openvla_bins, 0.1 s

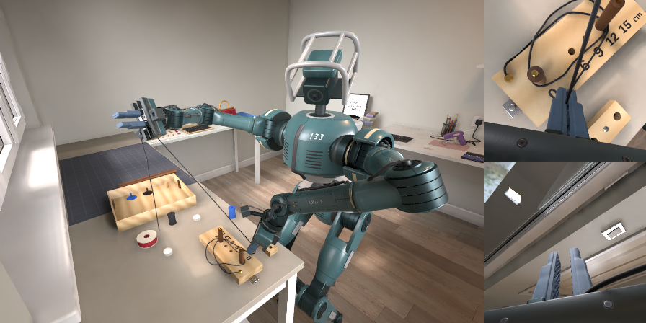R -302 -103 606, -37 18 -91, 36 93 4, 14. L 28 276 763, -42 76 49, 31 -39 87, 1. Base. Camera 604, -3 -92 -39

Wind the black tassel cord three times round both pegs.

128 128 128 128 128 128 33 134 134 117 128 128 128 0 128 128 128
